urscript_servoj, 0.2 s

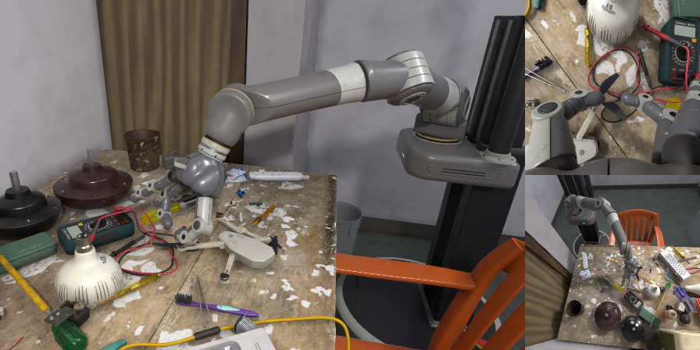R joints -65 70 -55 51 49 59 40, 687 605 56, 36 34 -87, 79 -61 9, 27, tips 0 -26 158, 30 124 157, 0 24 161, -30 124 157. Torso joints 622. Camera 405 1232 473, 15 -91 -39, -98 -18 5
servoj([-1.1378, 1.2300, -0.9655, 0.8963, 0.8480, 1.0292, 0.6914])
rq_move(210)
set_thumb([0.000, -0.026, 0.158])
set_index([0.030, 0.124, 0.157])
set_middle([0.000, 0.024, 0.161])
set_ring([-0.030, 0.124, 0.157])
set_torso([0.622])

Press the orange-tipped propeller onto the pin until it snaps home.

servoj([-1.1379, 1.2300, -0.9657, 0.8951, 0.8472, 1.0310, 0.6927])
set_index([0.030, 0.124, 0.158])
set_ring([-0.030, 0.124, 0.158])
